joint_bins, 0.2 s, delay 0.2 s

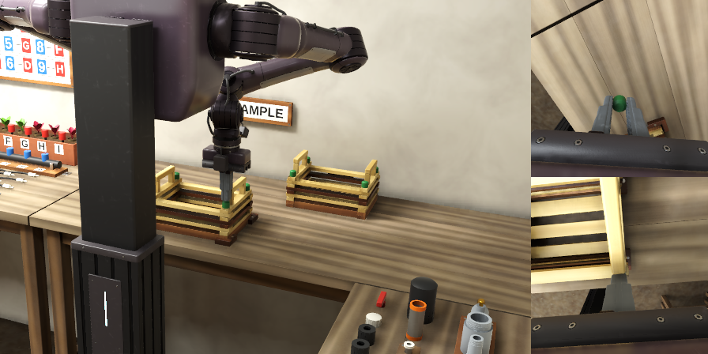R joints 80 27 -119 134 -71 -30 12, 215 -103 924, 0 -1 -100, 2 -100 1, 0. L joints 90 74 -120 127 -65 -18 22, 311 287 938, 0 0 -100, 89 -46 0, 18. Torso joints 848. Base. Camera -1244 -744 1535, 89 33 -33, 36 -93 4

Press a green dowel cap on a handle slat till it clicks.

124 128 125 123 133 124 122 0 126 80 125 142 126 119 127 0 128 128 128 128
